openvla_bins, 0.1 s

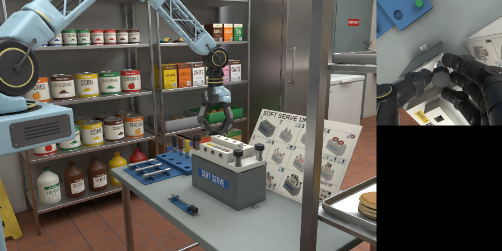R 109 19 1291, 3 97 23, 100 -3 -3, 25, tips 0 -23 175, 30 12 175, 0 26 178, -30 14 175. Base. Camera 527, -3 -97 -23

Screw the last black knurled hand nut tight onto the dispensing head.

128 128 128 129 164 136 17 128 128 128 128 127 128 128 128 128 128 128 128 128 128 128
